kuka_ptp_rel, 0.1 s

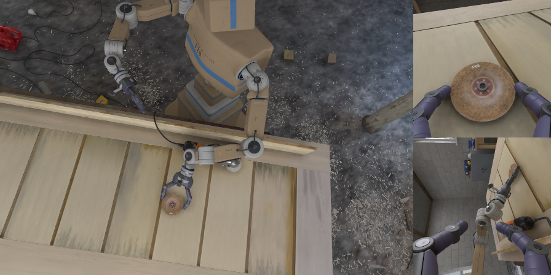R joints 96 17 -88 69 -13 36 -91, 520 87 1060, 3 99 -16, -8 -15 -98, 40, tips 0 -29 146, 0 28 147. L joints 69 50 -68 87 -44 -59 -150, 617 455 830, 72 40 -57, 48 -88 0, 93, tips 0 56 146, 0 -54 146. Torso joints 378. Camera 747 646 2216, -30 -24 -93, -79 60 10

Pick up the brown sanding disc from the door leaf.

R: PTP_REL {A1 0.00, A2 0.04, A3 0.01, A4 0.07, A5 0.00, A6 -0.03, A7 0.00}
L: PTP_REL {A1 0.13, A2 0.00, A3 0.34, A4 0.13, A5 -0.67, A6 -0.09, A7 0.27}
L: GRIP(78.0)
